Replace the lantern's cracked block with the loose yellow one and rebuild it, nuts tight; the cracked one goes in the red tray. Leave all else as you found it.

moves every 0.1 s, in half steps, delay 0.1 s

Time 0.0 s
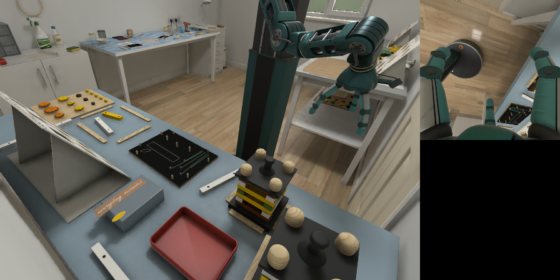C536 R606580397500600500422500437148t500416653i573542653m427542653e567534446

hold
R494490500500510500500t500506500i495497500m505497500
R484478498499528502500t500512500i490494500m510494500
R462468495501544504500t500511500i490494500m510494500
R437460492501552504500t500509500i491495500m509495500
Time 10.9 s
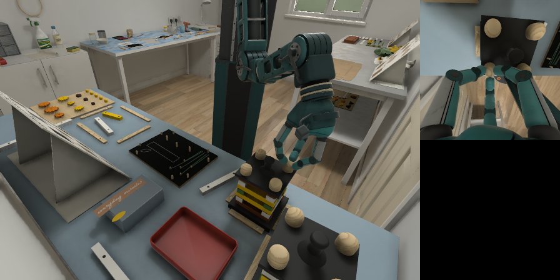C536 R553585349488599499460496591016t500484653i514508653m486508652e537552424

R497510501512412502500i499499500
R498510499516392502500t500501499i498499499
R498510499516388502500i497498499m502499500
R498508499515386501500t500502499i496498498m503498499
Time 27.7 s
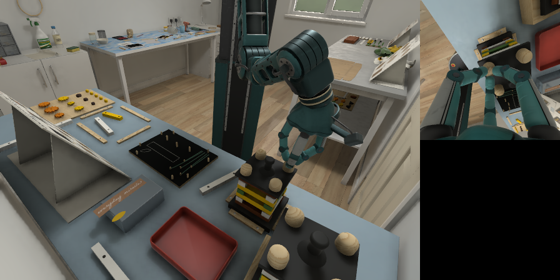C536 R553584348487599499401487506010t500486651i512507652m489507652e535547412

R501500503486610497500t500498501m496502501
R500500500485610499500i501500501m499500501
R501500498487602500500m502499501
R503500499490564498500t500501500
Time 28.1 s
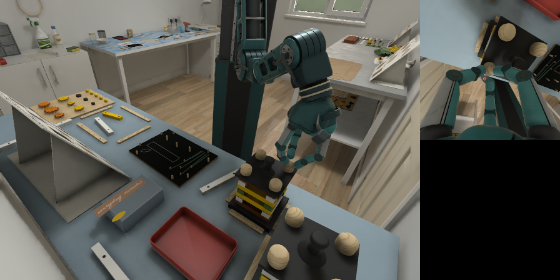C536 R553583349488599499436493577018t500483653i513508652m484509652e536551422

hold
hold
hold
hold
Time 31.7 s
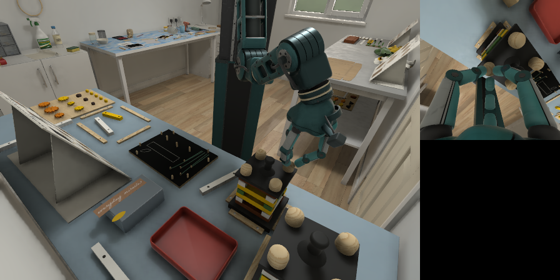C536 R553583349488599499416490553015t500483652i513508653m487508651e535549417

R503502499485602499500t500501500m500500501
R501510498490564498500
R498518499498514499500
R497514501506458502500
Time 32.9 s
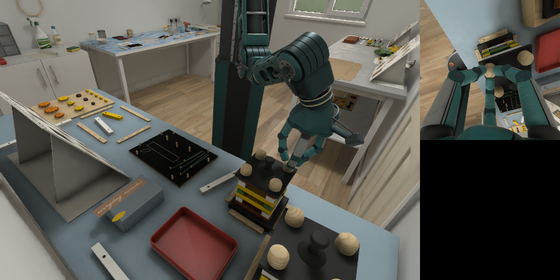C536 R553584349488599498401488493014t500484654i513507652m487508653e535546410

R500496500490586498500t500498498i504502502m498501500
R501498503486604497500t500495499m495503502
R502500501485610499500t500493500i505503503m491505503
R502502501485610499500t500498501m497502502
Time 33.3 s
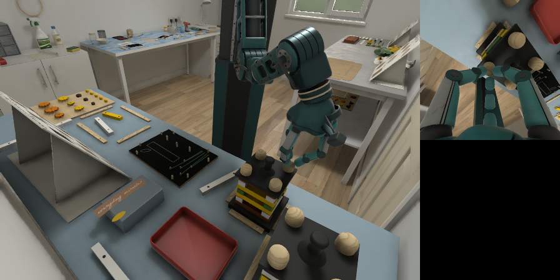C536 R553583349488599499416490553015t500483651i513508652m486508652e535549417

R503500499485602499500t500501501m501500500
R502500501490564498500m503498499
R502500501t500502500
hold
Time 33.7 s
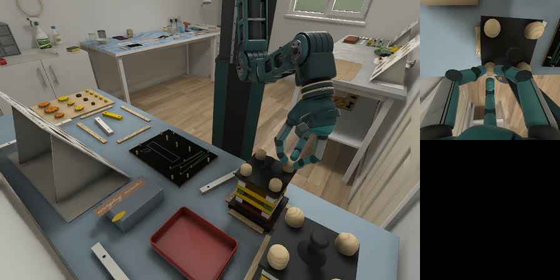C536 R553583348488599498461497592017t500483652i514508653m485509653e537552424

hold
R498510499502500501500
R497518501502492501500
R497514501506454500500
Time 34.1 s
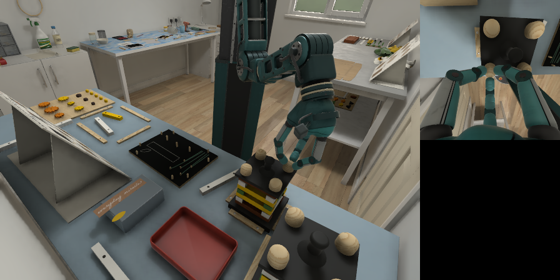C536 R553584348488599499460496592016t500484652i514508653m486508653e537552424

R497510501512414502500i498499499m501499500
R498508499515394501500i497498498
R498508499515388501500t500502500i496498497m503498499
R498508499515386501500t500502501i495497498m504498499
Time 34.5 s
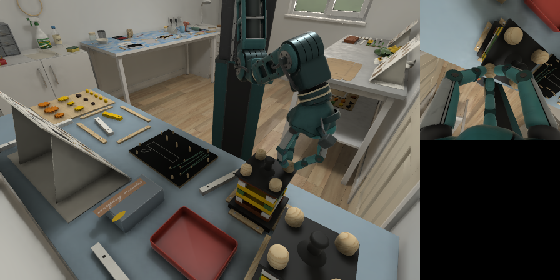C536 R553585349487599498414490550017t500484652i515509653m485509653e535551420

R498506499515394501500i494497498m505497498
R500496500511434500500i493496498m507496497
R500488500504484499500
R500490500496540499500t500501498i500500501m501499499
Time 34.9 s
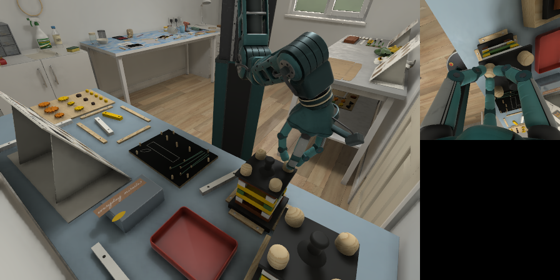C536 R553584349488599498401488493015t500484654i513507652m487508653e535546411

R500496500490586498500t500500497i503502501m498501500
R501498503487606500500t500499499m495503502
R501500503485610499500i502501500m497502501
R502500501485610499500m499500501
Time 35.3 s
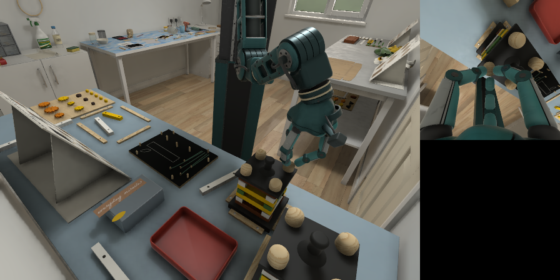C536 R553583349487599499416490553016t500484652i514508653m485508653e535549417

R501502498485602499500m501499500
R499510497490564498500
R498518499498516499500
R497514501506458502500
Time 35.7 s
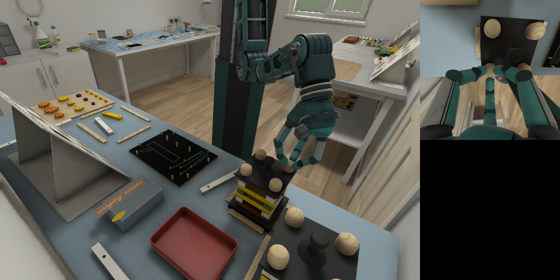C536 R553584348488599498460497591016t500484652i514508652m486508653e537552424

R497510501512412502500m501499499
R498508499515392501500t500501501i498499500m502499499
R498508499515386501500i497498500m503498499
R498508499515386501500t500502501i496498500m505497498
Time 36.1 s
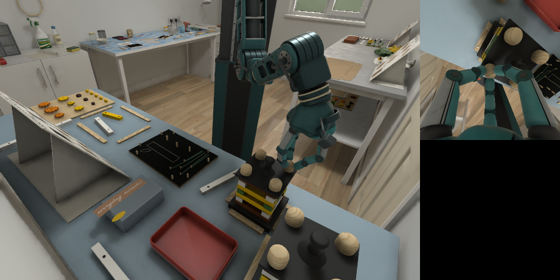C536 R553585348488599498414490551018t500484653i515509653m485509653e535551420

R498506499515394501500i495497499m506496498
R500496500511432500500t500505498m508495497
R502488501504482499500
R502490501496540499500
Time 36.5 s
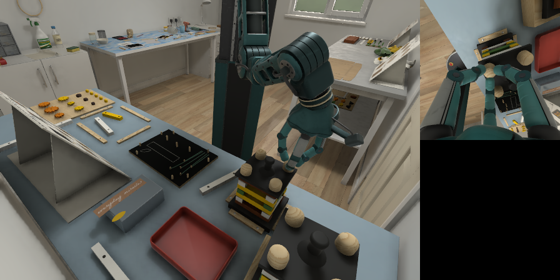C536 R553584349487599498401487493016t500483654i514508654m487508652e535546410

R500496500490586498500t500500498i501500498m498501500
R502498501486606497500t500497499i503502499m494503501
R502500501485610499500t500495500i503502500m491505502
R502500501485610499500t500498501m497502501
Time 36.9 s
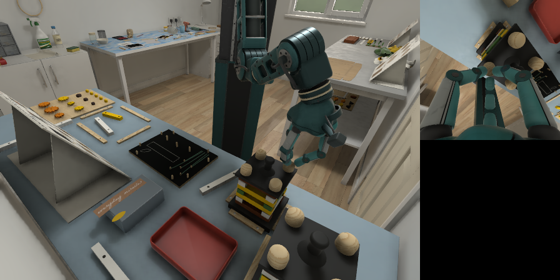C536 R553583349488599499416490554015t500484651i513507651m486508652e535549417

R502502501485602499500t500500501m501499500
R500510500490562498500t500502501i500500501
R498518499496514499500
R497514501506458502500t500501500
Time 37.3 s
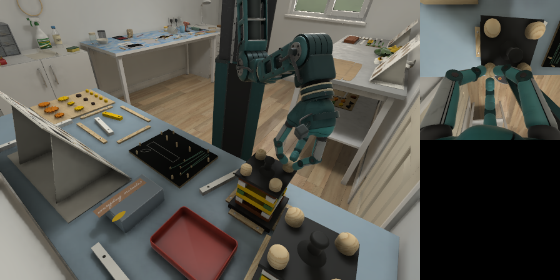C536 R553584348488599498460497591017t500484653i514508652m485509653e537552424

R497508501512412502500m502499500
R498508499515392501500t500501499i498499500m503498500
R500508500515386501500t500502499i497498499m505497499
R499508502516386502500t500503498i496498498m507496498
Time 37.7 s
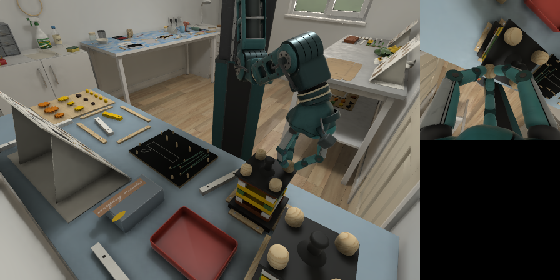C536 R553585348488599498414490551018t500483652i515509653m484509653e535551420

R498506499515394501500t500503499i495497497m508495497
R500496500511432500500i494497497m509495496
R500488500504480499500
R501490498496540499500t500500501i499500500m500500499
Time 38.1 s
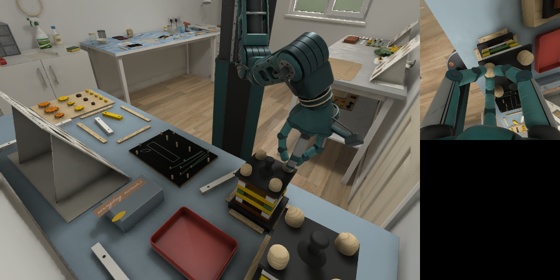C536 R553584349487599498401487492014t500484652i513508652m487507653e535546410

R502496501490586498500i502501501m497502500
R502498501486606497500m494504501
R502500501485610499500m496502501
R502500501485610499500m499500500
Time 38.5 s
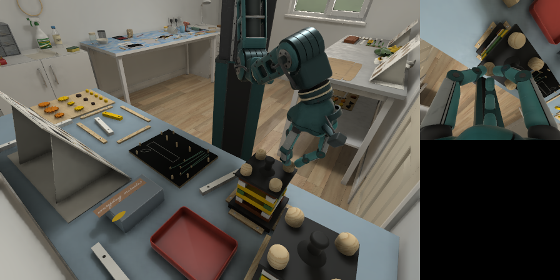C536 R553583348488599499416490553016t500484653i513508652m485509652e535549417

R502500501485602499500t500500499m502499500
R500500500490564498500
R500500500
hold
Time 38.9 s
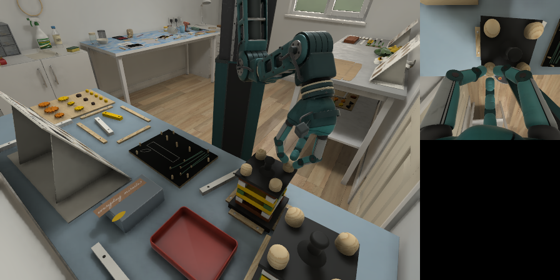C536 R553583348488599498460497592016t500484652i514508652m486508653e537552424

R502500501500500500500
hold
R500500500
R500502500
R498510499
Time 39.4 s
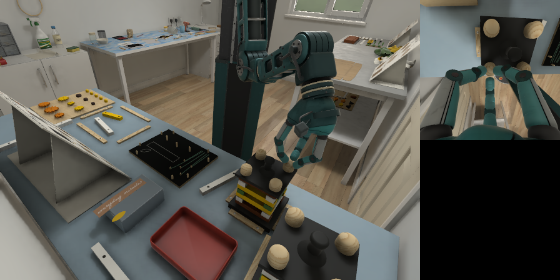C536 R553583348488599498461497592015t500484652i514508652m486508652e537552424

R498518499502492501500
R497514501506454502500
R497510501512414502500
R498508499515394501500t500501500i498499500m501499500
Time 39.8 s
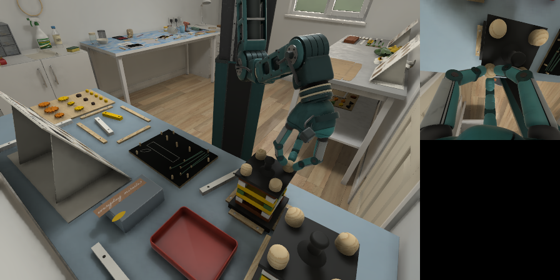C536 R553585349488599498441494580017t500483652i515509653m485508653e536552424

R498508499515388501500t500502501i497498500m502499500
R498508499515386501500t500503501i496498500m503498500
R498506499515394501500t500503501i495497499m504497499
R500496500511434500500t500504500i494497498m506497498
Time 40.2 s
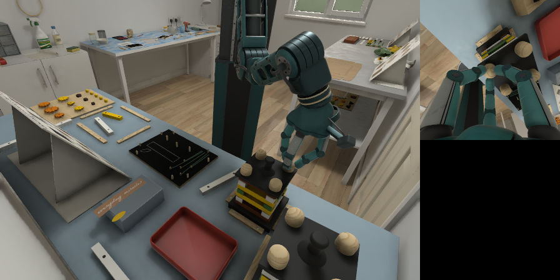C536 R553585348488599497401488511018t500483654i515509654m485509654e535548415

R500490500504484499500
R500492500498542499500t500501497i499500498m501499498
R500496500490588498500t500499496i501501498
R501498503485606499500t500497495i503502500m497502499
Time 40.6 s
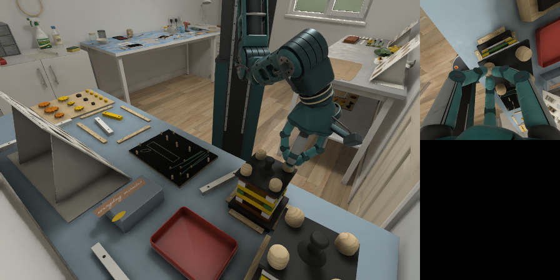C536 R553583348488599499402488515011t500486652i511507652m488507652e535547412

R501498503485610499500t500498500
R500500500485610499500m499501501
R501502498485602499500t500500503i500500501m500500501
R501510498492564499500
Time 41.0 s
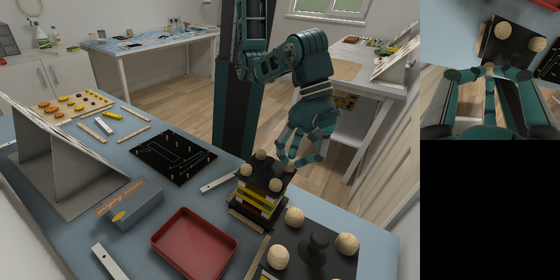C536 R553583348488599499444494583017t500483651i514508652m485509652e536551422

R500518500498516499500t500501501
R497514501504458501500
R497508501512412502500m501499500
R500508500514390503500i498499499m503499500
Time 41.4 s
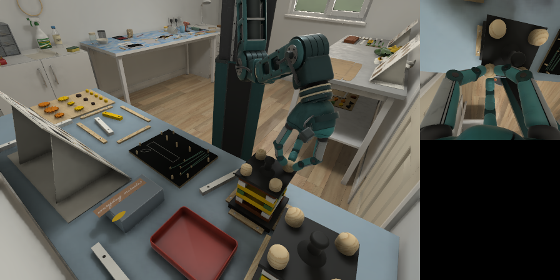C536 R553585349488599498441494581018t500483653i515508653m485509652e536552424

R500508500515386501500t500503499i497498499m504498500
R498506499515386501500m505497500
R498506499515394501500t500505498i495497498m506496499
R500496500511432500500m508496498
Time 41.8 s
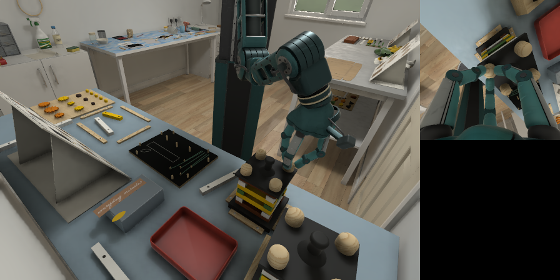C536 R553585348487599497401487511018t500483653i515508653m485509654e535548415

R501488498505482498500
R501490498496540499500t500501500i499500500m501500498
R500496500490586498500t500497501m498501496
R503500503486606497500t500497501m494503498
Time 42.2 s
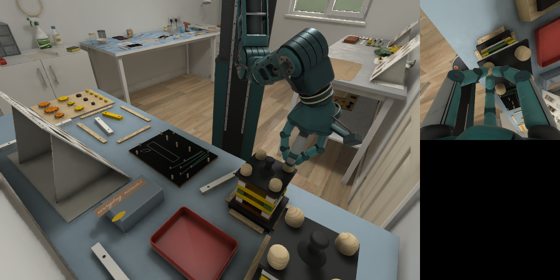C536 R553583348487599499402488515011t500486652i512507652m488507653e535547412

R504500501485610499500m497502499
R502500501485610499500m499500501
R500502500485602499500m502499502
R500510500490564498500
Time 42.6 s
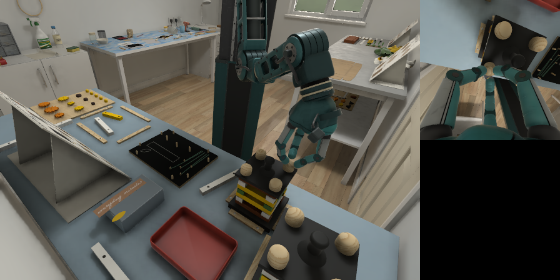C536 R553583349488599499444494583016t500484652i513508653m485509651e536551422

R500516500498514499500
R497514501506456502500
R497510501512412502500
R498508499515392501500t500501500i499499499m502499499
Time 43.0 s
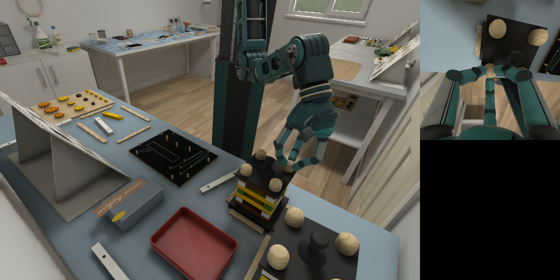C536 R553585349488599498441494580017t500483653i515508653m485508653e536552424

R498508499515388501500t500502500i498499499m503498499
R498508499515386501500i497498498m504498498
R500506500515392501500t500503500i496498498m505497497
R500496500511432500500i495497498m506496497
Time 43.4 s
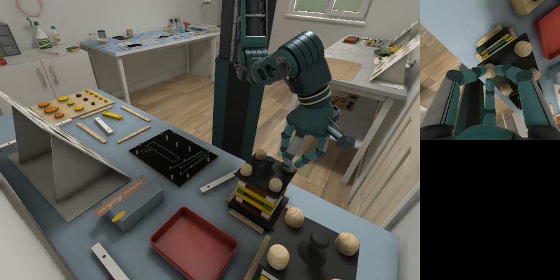C536 R553585348487599498401488512017t500484653i515508652m485509653e535548415

R501488498504480499500
R500490500496540499500t500500499i499500500m500500501
R500496500490586498500t500498499m498501502
R501498503488606498500t500498500m496502503
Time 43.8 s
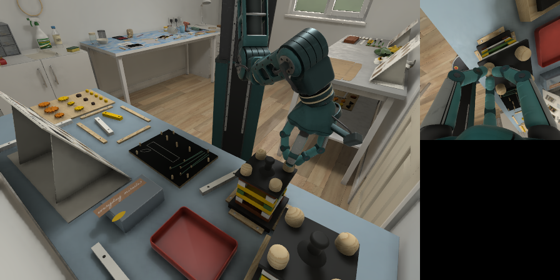C536 R553583348488599499402488515012t500485652i512507651m488507652e535547412

R501498503485610499500m498501501
R502500501485610499500m500500499
R503500499485600499500
R503500499490564498500
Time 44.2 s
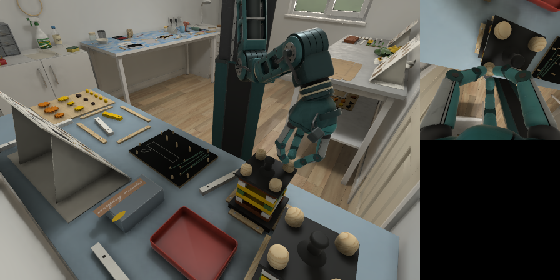C536 R553583348488599499444494583015t500484653i513508652m486508653e536551421

hold
hold
hold
R497510501
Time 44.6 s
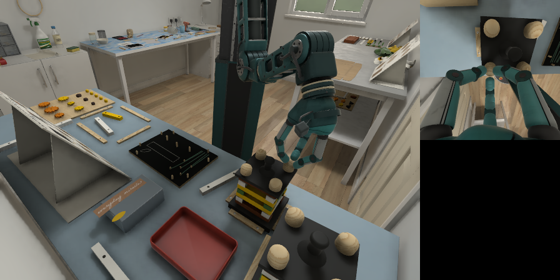C536 R553583348488599498461497592015t500484653i513508652m486508652e537552424

R497520501502492501500
R497516501506458502500
R497510501512422502500i500500501
R498508499515402501500t500501500
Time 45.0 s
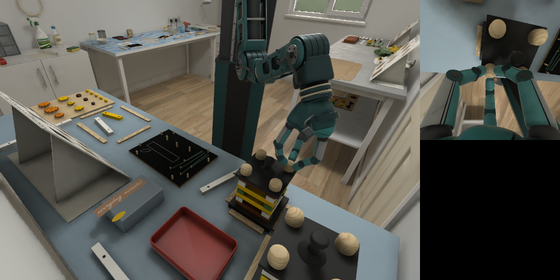C536 R553585349487599498442494581017t500483653i514508652m485508652e536552424

R498508499515398501500t500502499m502499500
R498508499515396501500t500503499i497498499m503498500
R498504499513404500500t500504499i496497498m505497500
R500496500509440499500i494497497m506497499
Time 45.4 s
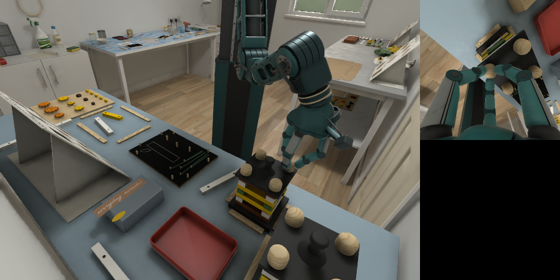C536 R553585348487599498403488520018t500484652i515509653m485509653e535549416

R500488500504484499500
R500490500496538499500t500499500i499499499m501499498
R500496500490580498500t500497501m500500497
R501500503488598498500t500497501m497502497
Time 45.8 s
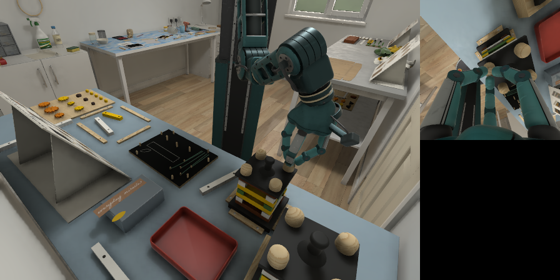C536 R553583348488599499403489523011t500485652i512507651m488507652e535547413

R501500503487600500500t500499500m498501499
R500500500487600500500m499501502
R501502498487594500500m500500502
R501510498492558499500
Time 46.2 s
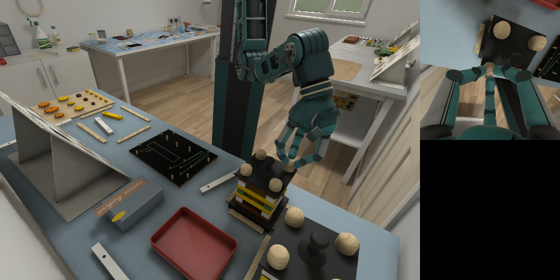C536 R553583348488599499445494583016t500484652i513508652m486508652e536551422

R500518500498514499500
R497514501504462501500
R497510501510420502500i500500501
R498508499515400501500t500501500m501499501
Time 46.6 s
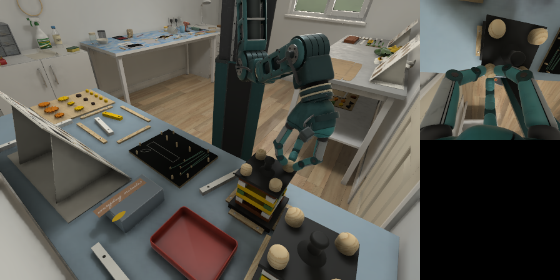C536 R553585349488599498443495582017t500483653i515508652m486508652e537552424

R498508499515396501500t500503500i498499501
R498508499515396501500i497498500m503498501
R498506499513402500500t500504500i495497499m504498500
R500498500509438499500i494496498m505497499
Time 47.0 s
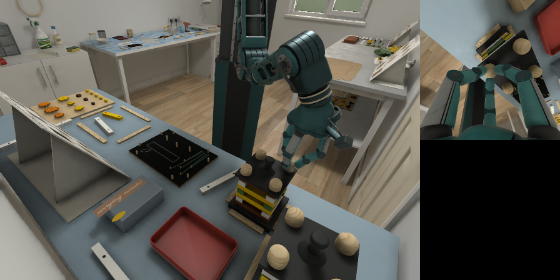C536 R553584348487599498403488521018t500484653i515509654m485509654e535549415

R500490500504482499500
R500492500496536499500t500499499i499499498m502499497
R500496500490578498500t500497498i501500497m501499496
R501498503488598498500t500497499i503502499m498501496
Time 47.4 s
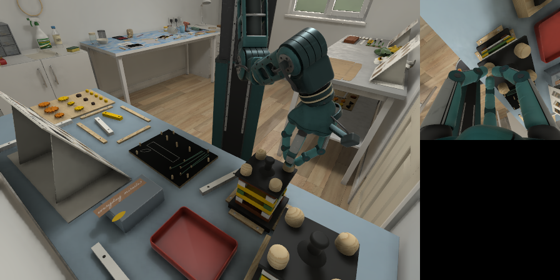C536 R553583348488599499403488523012t500485653i511507652m487507652e535547413

R501498503488602498500t500499500i502501500m498501498
R500500500487600500500i501501501m499501501
R500502500487592500500t500501501m500500503
R500510500492558499500i500500501
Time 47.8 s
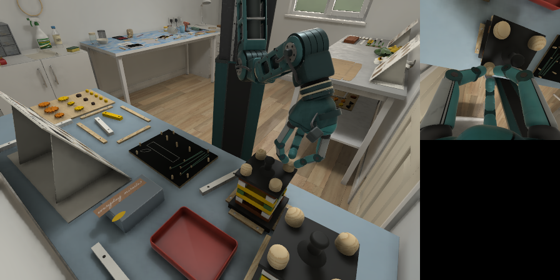C536 R553583348488599499445494584016t500483652i514508652m486508651e536551422

R500518500498514499500
R498514499504462501500
R497510501510420502500
R497510501514400503500i497498500
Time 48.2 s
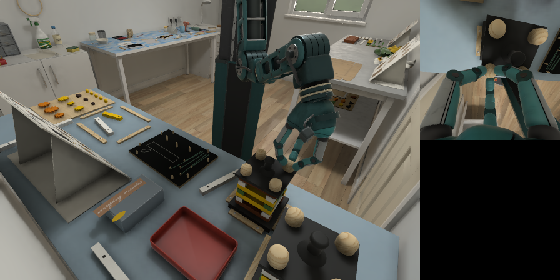C536 R553584348488599498443495582017t500484653i515509653m486508652e537552423

R498508499514396503500t500501499i496498500m501499500
R498508499515396501500i495497499m502499500
R498506499513402498500t500501499i494497498m503498499
R498498499509438499500i494496497m504497499
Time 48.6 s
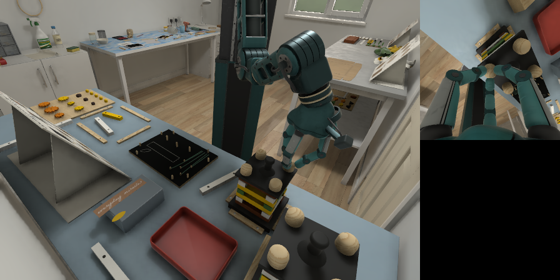C536 R553584348487599498405488529017t500484652i515508654m485509653e535549416

R500490500504484499500
R502490501498536499500t500501501i500500499m502499499
R502494501492578499500i503502500
R501498503488596498500t500500501i504502501m499500499
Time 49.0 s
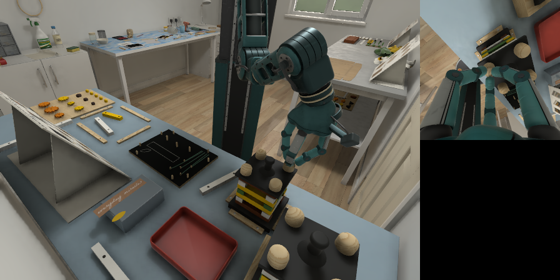C536 R553583348487599499402488515011t500485652i510506651m487507653e535547413

R501500503485600499500
R499500502485600499500m499501500
R500502500488594498500
R501510498492558499500
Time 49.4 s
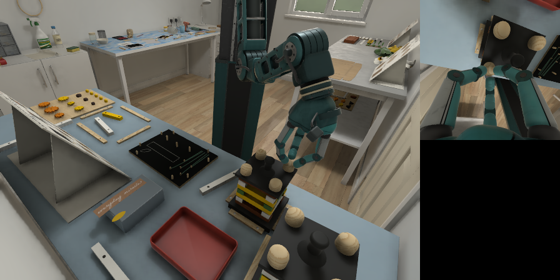C536 R553583349488599499445495584015t500484653i514508652m487508652e536551422

R501518498497514501500
R497514501506462502500
R497510503510420502500t500499499i499499500m500500501
R497508501513400500500t500500498i497498500m501499501
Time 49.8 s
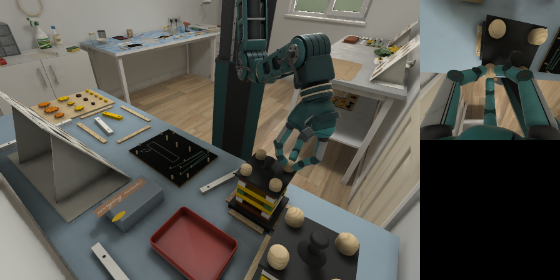C536 R553584348488599498443494582017t500483653i515509653m485509652e537552423

R498508499515396501500i496498500m502499501
R498506499515396501500t500503497i495497499m504498500
R500504500513402500500t500505499i494497499m506496499
R502496501509438499500t500507499i494496498m509495497
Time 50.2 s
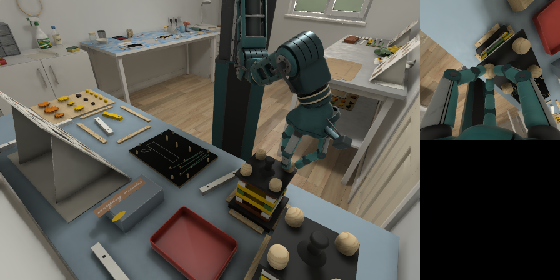C536 R553585348487599498403488521019t500482652i514508653m484509654e535549416

R502488501504482499500
R502490501496536499500
R502496501490578498500t500497501i502501498m499501497
R502498501488596498500i505503500m495503498
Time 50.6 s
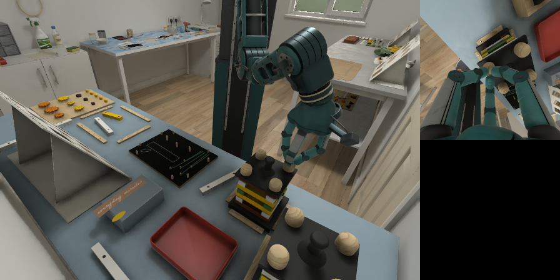C536 R553583348487599498404488524008t500488651i510506652m489506653e535547413

R502500501488600498500i506504500m491505498
R500500500488602498500i503501501m497502501
R500500500488594498500t500501500i500500501m500500502
R503500499490558498500t500501500m503498502
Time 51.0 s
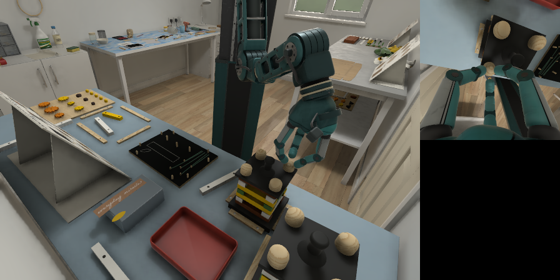C536 R553583348488599499446494584019t500483653i515509652m483510651e536551422

R502500501496520501500
hold
hold
R498500499504470495500t500497500i502501500m498501500
